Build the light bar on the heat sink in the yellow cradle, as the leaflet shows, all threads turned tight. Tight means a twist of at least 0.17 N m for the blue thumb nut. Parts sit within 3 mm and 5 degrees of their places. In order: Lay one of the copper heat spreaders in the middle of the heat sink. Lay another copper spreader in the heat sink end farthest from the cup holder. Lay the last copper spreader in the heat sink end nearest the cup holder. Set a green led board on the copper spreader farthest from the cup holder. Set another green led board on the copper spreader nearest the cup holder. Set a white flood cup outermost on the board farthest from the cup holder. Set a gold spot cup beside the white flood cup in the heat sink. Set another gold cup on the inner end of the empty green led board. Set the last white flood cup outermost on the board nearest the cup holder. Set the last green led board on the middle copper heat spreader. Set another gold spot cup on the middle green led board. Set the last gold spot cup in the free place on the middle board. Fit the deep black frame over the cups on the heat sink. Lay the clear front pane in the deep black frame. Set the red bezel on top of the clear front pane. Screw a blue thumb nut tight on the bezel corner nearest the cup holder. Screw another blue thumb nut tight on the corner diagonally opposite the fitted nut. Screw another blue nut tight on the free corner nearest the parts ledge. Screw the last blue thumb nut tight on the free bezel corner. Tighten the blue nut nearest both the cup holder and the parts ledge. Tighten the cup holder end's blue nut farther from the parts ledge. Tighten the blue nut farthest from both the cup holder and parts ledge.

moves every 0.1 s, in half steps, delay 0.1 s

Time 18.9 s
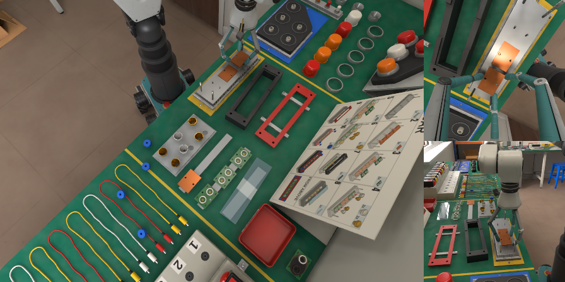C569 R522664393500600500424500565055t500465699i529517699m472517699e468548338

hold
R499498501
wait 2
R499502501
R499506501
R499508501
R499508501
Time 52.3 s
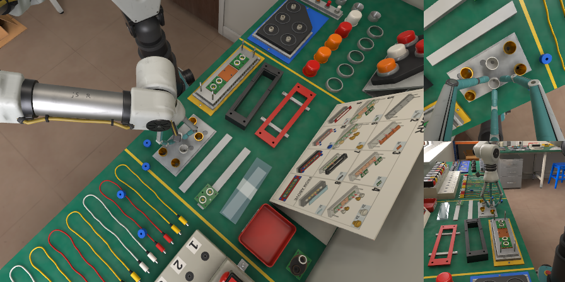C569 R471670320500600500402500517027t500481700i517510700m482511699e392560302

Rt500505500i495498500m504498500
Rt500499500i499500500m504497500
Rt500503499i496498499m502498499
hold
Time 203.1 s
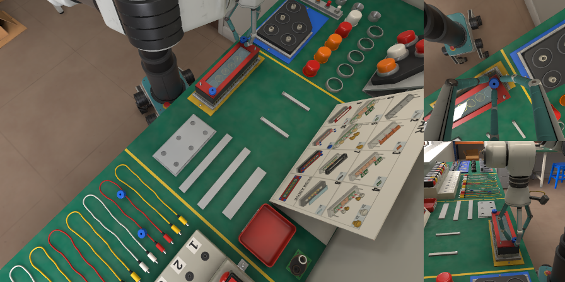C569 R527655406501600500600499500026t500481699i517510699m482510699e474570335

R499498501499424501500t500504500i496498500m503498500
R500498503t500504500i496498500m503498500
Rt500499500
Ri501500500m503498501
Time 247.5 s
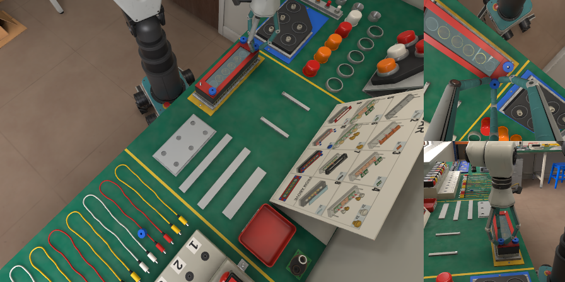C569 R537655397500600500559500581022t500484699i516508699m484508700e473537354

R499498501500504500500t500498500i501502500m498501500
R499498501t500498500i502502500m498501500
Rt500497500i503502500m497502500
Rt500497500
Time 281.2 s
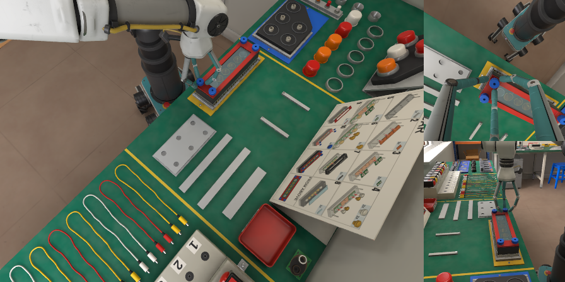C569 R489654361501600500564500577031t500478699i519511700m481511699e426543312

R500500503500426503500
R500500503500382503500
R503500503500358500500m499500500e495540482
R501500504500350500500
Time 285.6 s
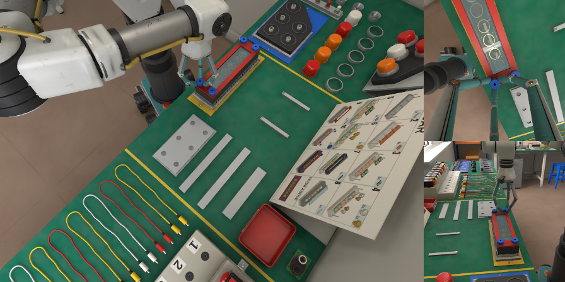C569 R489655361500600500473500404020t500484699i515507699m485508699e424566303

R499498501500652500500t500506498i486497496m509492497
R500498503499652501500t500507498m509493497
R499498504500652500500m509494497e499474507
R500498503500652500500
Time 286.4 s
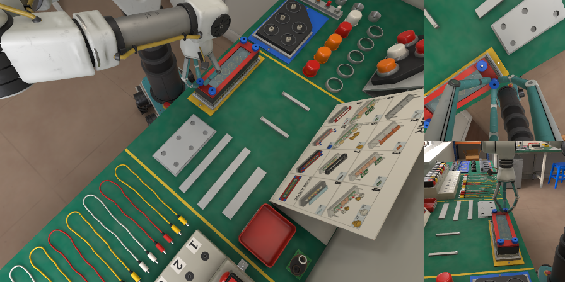C569 R489655361500600500416500554020t500484699i514507699m484507699e425557306

R500498503500652500500t500505499i491499498m508496498
R500498503500652500500t500504499m507496498e502462516
R501498504500652500500
R501498504500652500500
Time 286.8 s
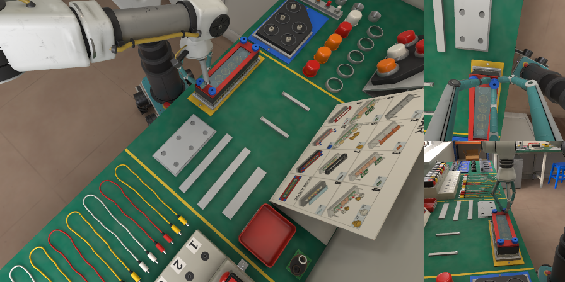C569 R489655361500600500478500597020t500484699i514507699m484507700e425551308

R501498504500654500500
R500498503500646500500t500504499i493499498m506496498
R500498503500606500500t500501499i498500499m502499499
R500498503500558500500t500499500i501500500m499500500
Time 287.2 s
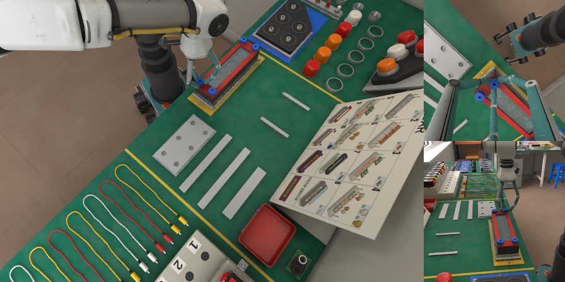C569 R489655361500600500556500583021t500484699i514507700m484507700e426545311

R501498501500522500500t500499500i501501500m499501500
Rt500498500i501501500m498501500
Rt500497500i502502500m498501500
Rt500496500i503502500m497502500
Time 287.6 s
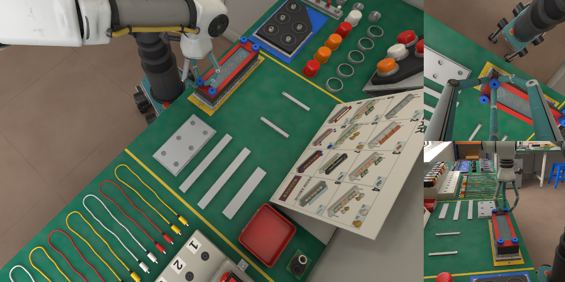C569 R489655361500600500564500577026t500481699i517509700m481509700e426545311

Ri503502500
Ri502502500
R500498503500474500500m500501500
R501498504500426500500e493518487
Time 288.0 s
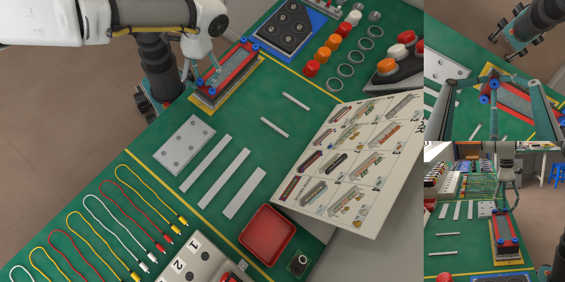C569 R489655361500600500559500581031t500478699i519511700m480510700e426545311

R501498504500382500500t500499501
R500498503500358500500
R500500503499350501500
R501498501499348501500e494534483
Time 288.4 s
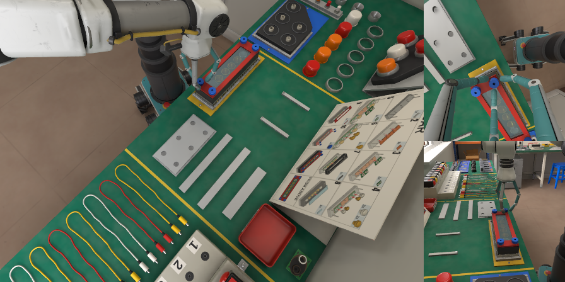C569 R489655361500600500494500600032t500477700i519511700m480511700e425551308

R503498503500348500500
R501498504500348500500
R500498503500348500500e491532486
R500498503500348500500
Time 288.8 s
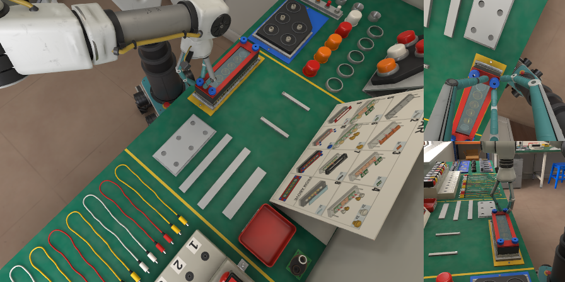C569 R489655361500600500413500549032t500477700i519511700m480511700e425556306

R500498503500348500500
R500500503500348500500
R501500501500348500500e496530490
R501498501500348500500
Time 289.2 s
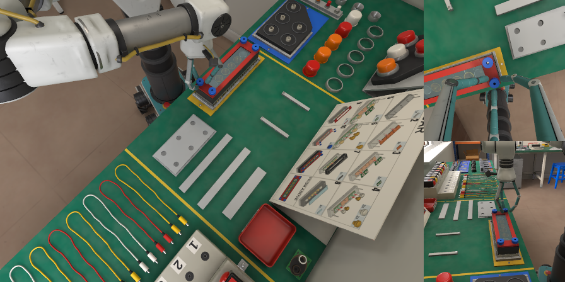C569 R489655361499600500403500474032t500477700i519511700m480511700e425561305

R501498504499346499500e496522493
R500498503500346500500
R500498503500348500500
R500498503500348500500e493524493
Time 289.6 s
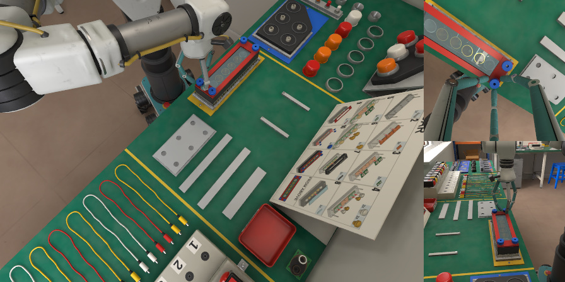C569 R489655362500600500459500409032t500477700i519511700m480511700e425565304

R501498501500348500500
R501498501500348500500e496520496
R500498503500348500500
R500498503500348500500e496520496
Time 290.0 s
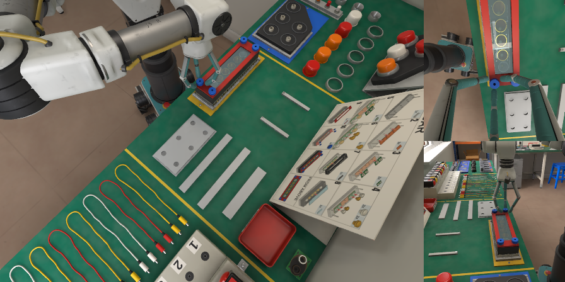C569 R489655361500600500545500411032t500477700i519511700m480511700e425569303

R500498503500346500500
R501498504500346500500e497516497
R501500501500348500500t500506500i495497500m505498500
R501498501500348500500
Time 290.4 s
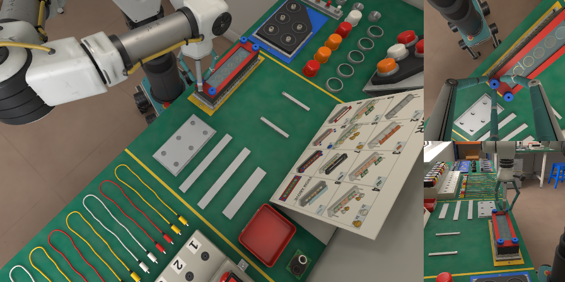C569 R489655361500600500599500489027t500481700i517510700m482510700e424572302

R500500503500374500500t500506500m505498500
R500498503500420500500t500506500i495497500m505497500e496504499
Rt500502499i499499499m501499499
Rt500506498i494496498m507497498
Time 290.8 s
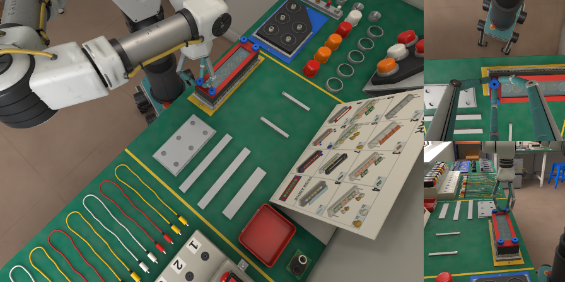C569 R489655361500600500594500534022t500483700i515509700m484508700e424573302

Rt500509496i489493495m513494495
R503498503
R503498503499508501500i490494496
R503498503499550501500
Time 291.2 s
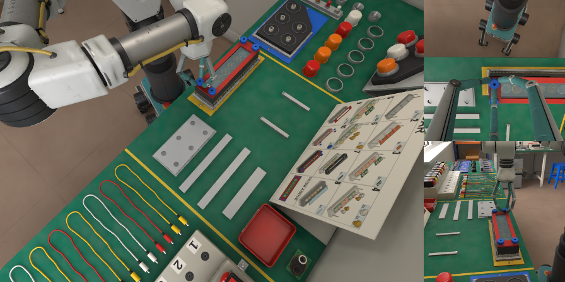C569 R489655361500600500594500534019t500484699i514508699m485508700e424573302

R501498504500596500500
R500498503500632500500
R500498503499646499500t500508498i490497497m510495497e496488501
R501498504500652500500i489497497m510494496
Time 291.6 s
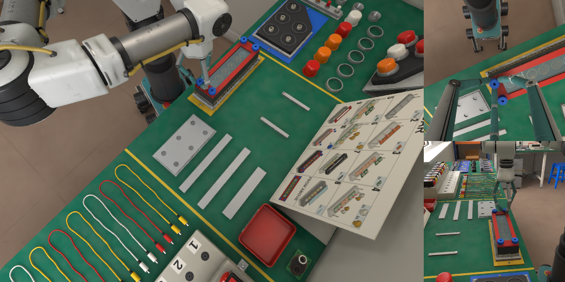C569 R489655361500600500592500461019t500484699i515507699m486509699e424572302

R501496504500652500500t500506498i490498497m508494497e493478502
R501498501500652500500i491499497m507495497
R501498501500652500500i491498498m509494497
R501498501499652501500m508495497e496482501
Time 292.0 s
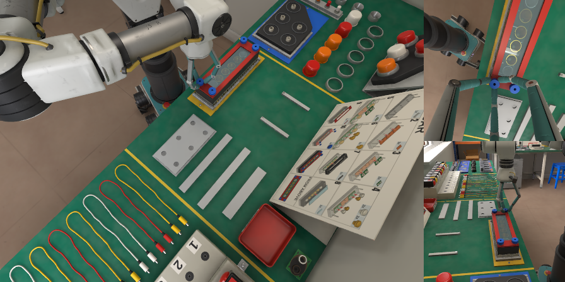C569 R489655362500600500538500408020t500484699i514508699m485509699e425568303

R501496501500652500500t500505499
R500496503500652500500
R500498503499652499500e496478504
R500498503500654500500
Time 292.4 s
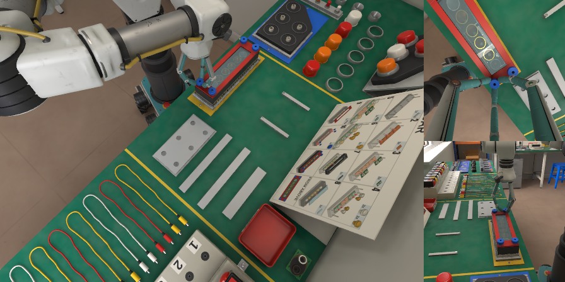C569 R489655361500600500444500417020t500484700i515508700m485509699e425565304

R500498503499652501500
R500498503500652500500e497476506
R500498503500652500500
R500496503500652500500
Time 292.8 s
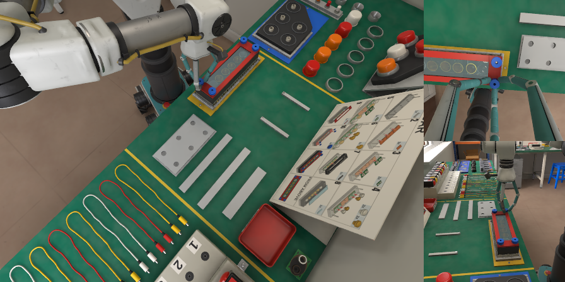C569 R489655361500600500400500491020t500484700i515508700m485509699e425561305

R500496503500652500500e500476508
R500498503500652500500
R500498503500652500500e500468508
R499498504500652500500
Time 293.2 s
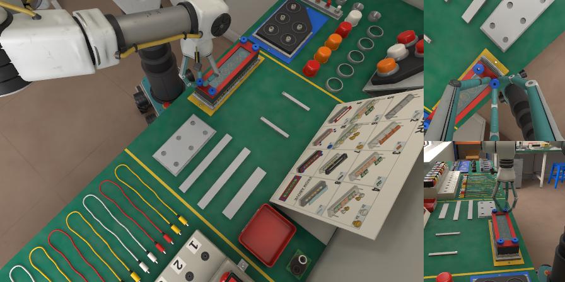C569 R489655361500600500430500571020t500484700i515508700m485508699e425556306

R500496503500652500500
R501496504500652500500i490499497e503468514
R501496504500652500500
R501498504500654500500e500464514
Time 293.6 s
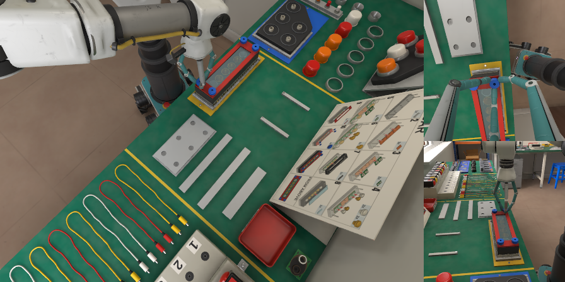C569 R489655361500600500500500600020t500484700i514508700m485508699e426550309

R501498504500646500500t500504499i493499498m506496498
R501496504500606500500t500501499i498500499m502499499
R501496504500558500500t500499500i501500500m500501500
R500496503500522500500t500499500i501501500m499501500
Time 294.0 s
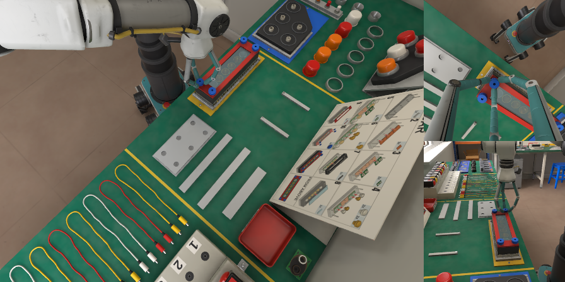C569 R489655362500600500563500578022t500482700i516508700m485509699e427546311

Rt500499500i502501500m498501500
Rt500498500i502502500m498501500
Rt500495500i504503500m496502500
Rt500496500i503502500m498502500
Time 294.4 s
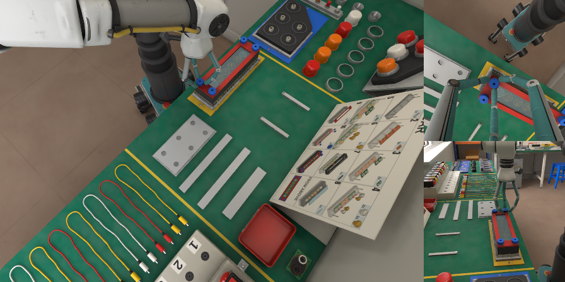C569 R489655362500600500564500577028t500480700i518510700m482510699e426545311

hold
R501500501500474500500
R500500503500426500500e496520490
R500500503500382500500
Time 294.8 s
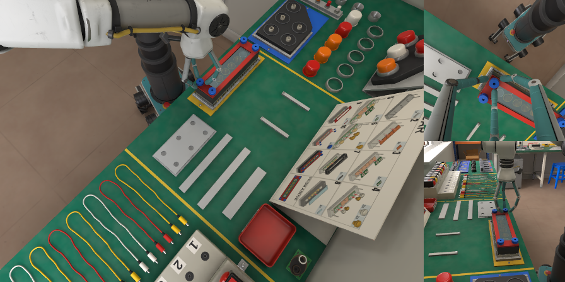C569 R489655361500600500545500589032t500477700i520511700m481511700e426547310

R500500503500358500500
R500500503500350500500
R501500501500348500500e491534483
R501500501500348500500
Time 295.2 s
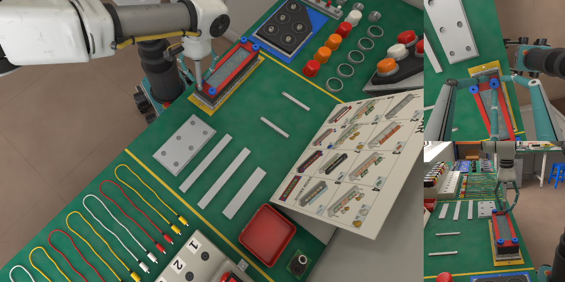C569 R489655361500600500472500596032t500477700i520511700m481511700e425553308

R501500501499348499500
R500500503499348499500
R500498503500348500500e496530490
R500498503500348500500
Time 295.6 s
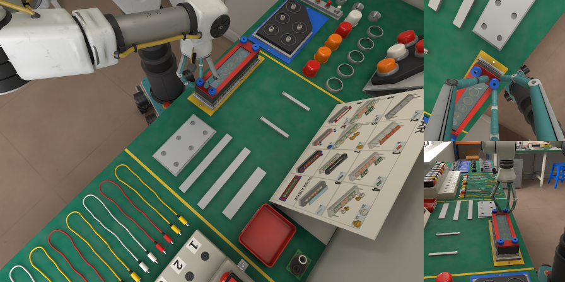C569 R489655361500600500404500528032t500477700i520511700m481511700e425558306

R501498504500348500500
R500500503500348500500
R501500501499348499500e496524493
R501498501499346499500
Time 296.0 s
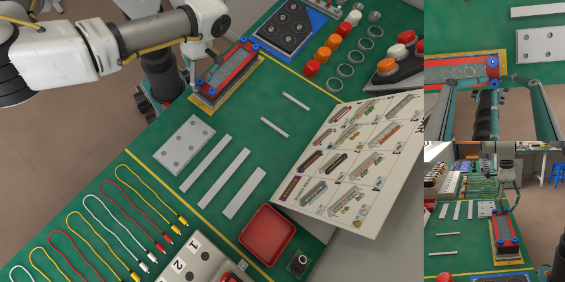C569 R489656361500600500411500453032t500477700i520511700m481511700e425563304

R500498503500346500500
R500498503500348500500
R501498501500348500500e494518494
R501498501500348500500
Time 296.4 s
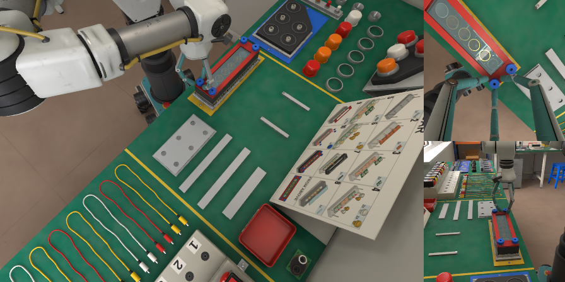C569 R489656361500600501491501400032t500477700i520511700m481511700e424567303

R500498503500348500500
R501498504500348500500
R500498503499348499500e497520497
R500498503499346499500
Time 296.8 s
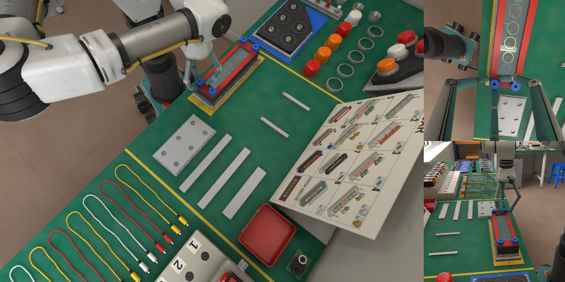C569 R489655361500600501563500423032t500477700i520511700m481511700e424570303

R500498503499346499500
R500498503500346500500t500506500i495498500m504497500e499518499
R500500503499348501500
R501498504499374501500t500506500i495498500m504497500
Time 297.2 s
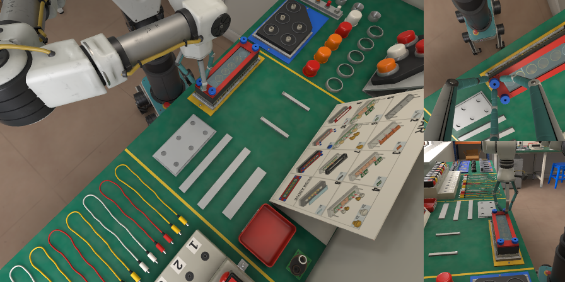C569 R489655361500600500600500501024t500482700i516510700m484509700e424572302

R501498504500422500500t500506500i495497500m504497500
R501498501500466500500t500502500i500499500m501500500
R501498501500490500500t500505498i495497498m507498498
Rt500508497i491494496m511496496
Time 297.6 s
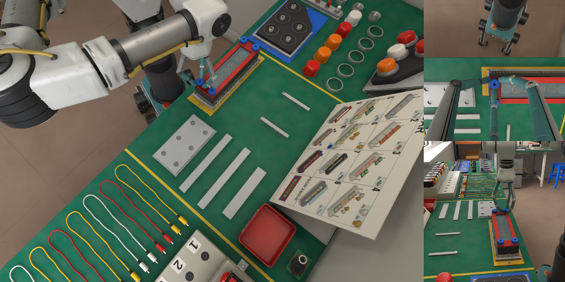C569 R489655361500600500594500534021t500484700i515509700m484508700e424574302

Rt500506497i492495497m509497497
R501498504500508500500
R501498504500550500500e494490500
R500498503500596500500
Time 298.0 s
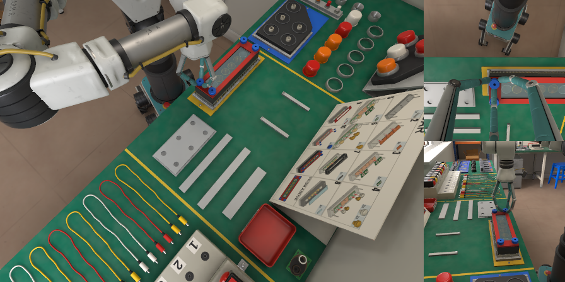C569 R489656361500600500598500521020t500484699i515508699m485508699e424574302

R500498503500632500500
R501498504500646500500e494486500
R501498501500652500500i492498498m507495498
R503498503500652500500
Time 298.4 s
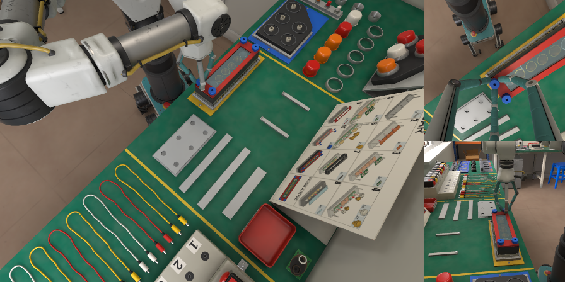C569 R489656361500600500587500451020t500484699i515508700m486509699e424571303

R501498501500652500500e497484503
R501498501500652500500
R501498501500652500500
R500498503500652500500i491498497m508496497e499482504
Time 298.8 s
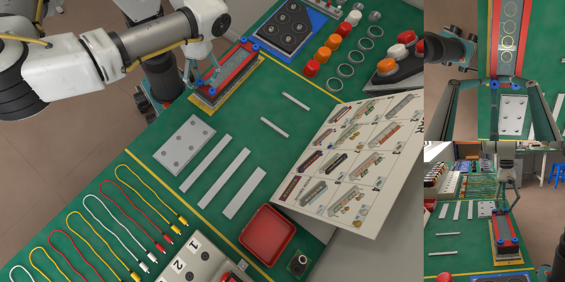C569 R489656361500600500518500402020t500484699i515508700m485508700e425568303

R500498503500652500500
R500496503500652500500
R500498503500654500500e494478503
R500498503500654500500
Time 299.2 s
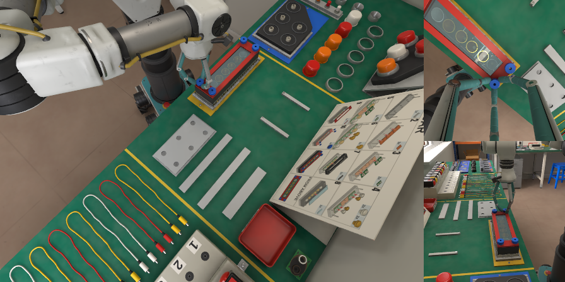C569 R489656362500600500435500424020t500484699i515508699m486508699e425565304

R500496503500652500500
R500498503500652500500e496478504
R499496501500652500500
R500496503500652500500e497468509
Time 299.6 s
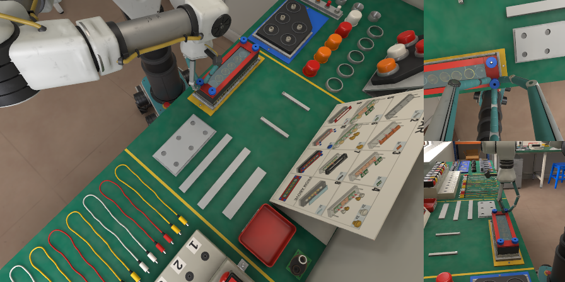C569 R489656361500600500400500502020t500484699i515508699m486508699e425560305

R500498503500652500500t500505499i491499497m507495497
R500496503500652500500t500506499i489499497m508495497
R500498503500652500500t500505499i491499497m507495497
R500496503500652500500i491499498e500472511
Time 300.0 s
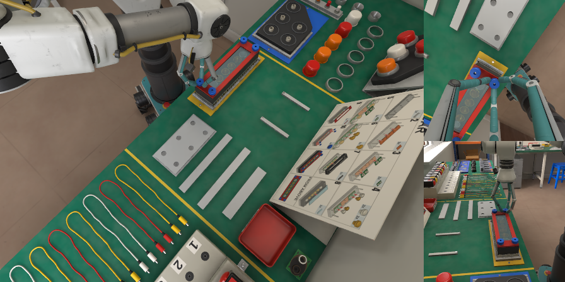C569 R489656361500600500447500585020t500484699i514509699m485507699e425555307

R500496503500652500500
R500496503500652500500m508496498e502464516
R500496503500652500500
R501496504500644500500t500504499i494498498m506497498
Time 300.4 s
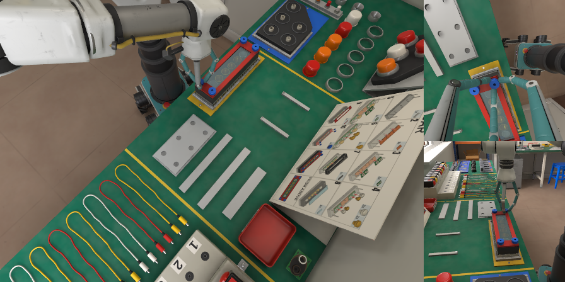C569 R489656361500600500532500595020t500484699i514509700m485508700e426549309

R501498504500606500500t500501500i498499499m502499499
R501498504500560500500t500499500i501500500m500500499
Rt500499500i501501500m499500500
Rt500498500i501502500m498501500
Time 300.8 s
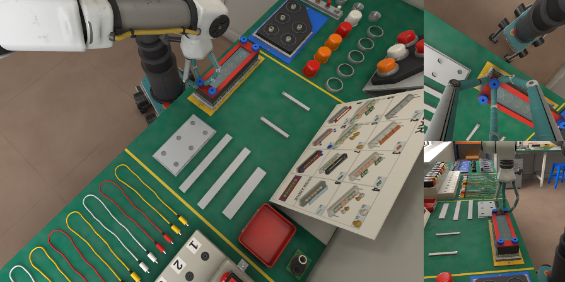C569 R489656361500600500564500577023t500482700i516509700m484508699e427546311

Rt500498500i502502500m497501500
Rt500496500i503502500m496502500
Rm498501500
Rm499501500
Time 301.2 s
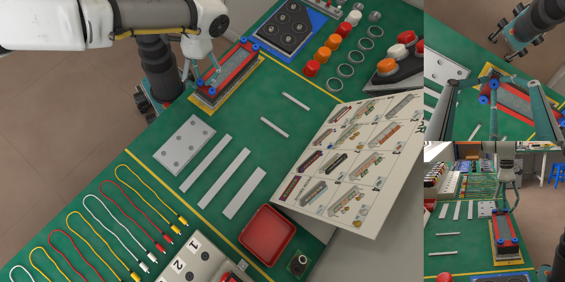C569 R489656362500600500564500577031t500478700i518512700m480510699e427546311

R501498501500474500500i501500500m500501500
R501498501500426500500e490518487
R501498501500382500500m500501500
R500498503500358500500
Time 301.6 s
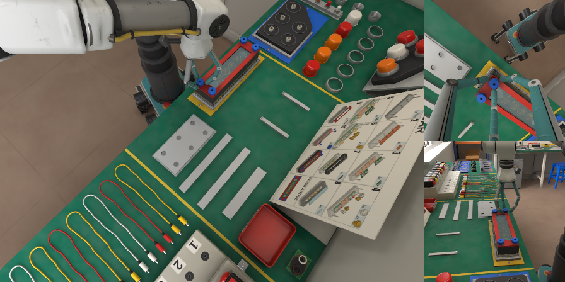C569 R489655361500600500535500594031t500478700i519511700m480511699e426549309

R500498503500350500500e491536483
R500498503500348500500
R501498501500348500500
R501498501499348499500
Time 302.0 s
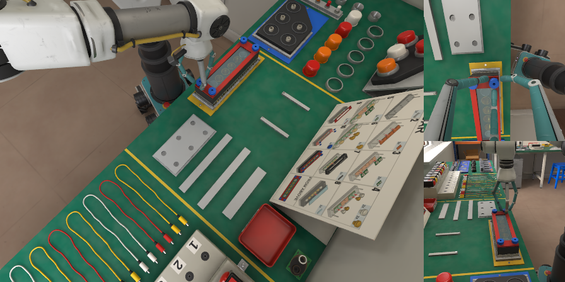C569 R489655361500600501451499587031t500478700i519511700m480511699e425555307

R500498503499348499500e496530490
R500498503499348499500
R500498503500348500500
R500500503500348500500e493528490
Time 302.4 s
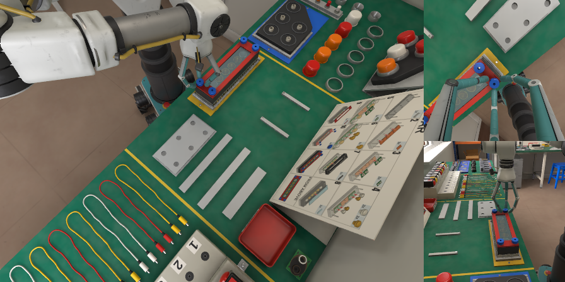C569 R489655361500600500402500517031t500478700i519511700m480511699e425560305

R501500501500346500500
R500498503499346499500
R500498503499346499500
R500498503500348500500e497524494
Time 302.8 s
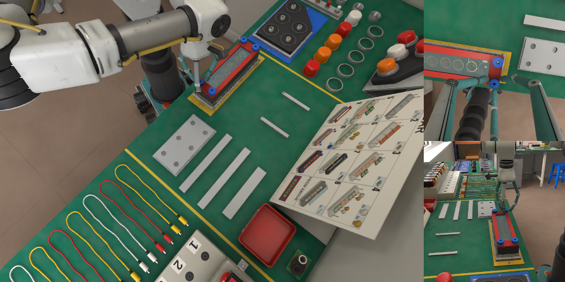C569 R489655361500600500425501434031t500478700i519511700m480511699e424564304

R500498503499348501500
R501498501500348500500
R501498501500348500500e496518496
R501500501500348500500
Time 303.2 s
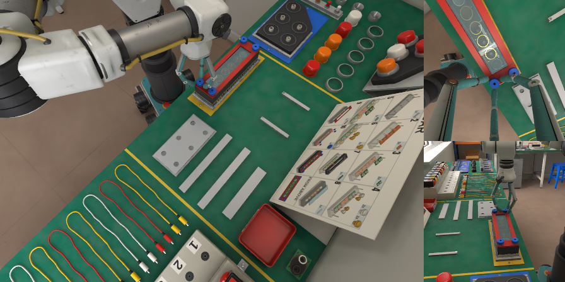C569 R489655361500600500503500400031t500478700i519511700m480511699e424568303

R500498503499348499500
R501498504500346500500
R500498503500346500500e497520497
R501498501500346500500
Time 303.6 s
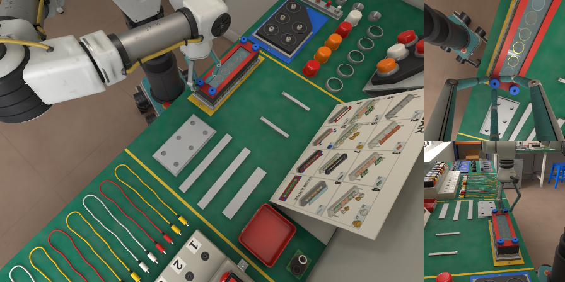C569 R489655361500600500579500439031t500478700i519511700m480511699e424571302

R500500503500348500500t500506500i495497500m504498500e493512496
R500500503500348500500
R500498503500374500500t500506500m504498500
R501498504500420500500t500506500i500499500m504498500
